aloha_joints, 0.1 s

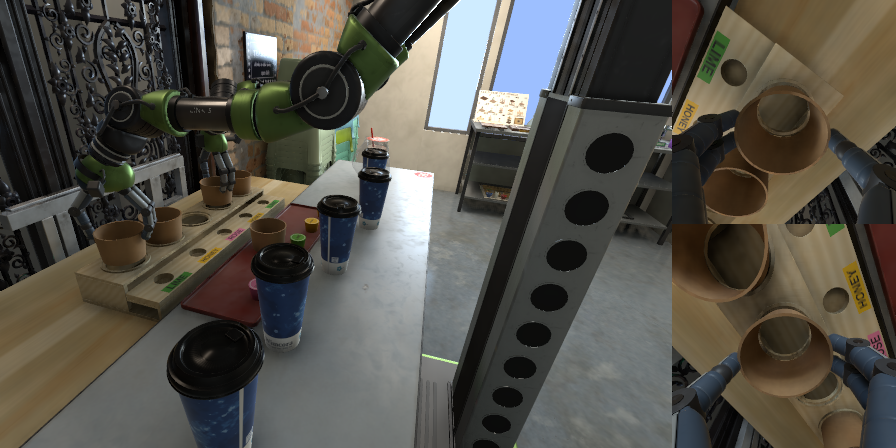R joints -19 37 44 -33 -55 -122, 701 -57 106, 0 1 -100, -90 43 0, 79, tips 0 -48 145, 12 48 147, -12 48 147. L joints 2 30 55 -22 -51 -144, 705 272 106, 0 0 -100, 87 49 0, 79, tips 0 47 145, 12 -49 147, -12 -49 147. Torso joints 709. Base. Camera 166 746 438, 20 -88 -43, -96 -26 7
[0.030, 0.530, 0.960, -0.388, -0.886, -2.510, 0.63, 0.000, 0.047, 0.145, 0.012, -0.049, 0.147, -0.012, -0.049, 0.147, -0.335, 0.637, 0.776, -0.583, -0.958, -2.125, 0.63, 0.000, -0.048, 0.145, 0.012, 0.048, 0.147, -0.012, 0.048, 0.147, 0.709, 0.000, 0.000, 0.000]

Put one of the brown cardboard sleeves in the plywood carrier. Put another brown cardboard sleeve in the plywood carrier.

[0.031, 0.539, 0.910, -0.402, -0.847, -2.490, 0.51, 0.000, 0.038, 0.145, 0.012, -0.039, 0.147, -0.012, -0.040, 0.147, -0.334, 0.653, 0.716, -0.602, -0.921, -2.095, 0.51, 0.000, -0.038, 0.145, 0.012, 0.039, 0.147, -0.012, 0.040, 0.147, 0.709, 0.000, 0.000, 0.000]
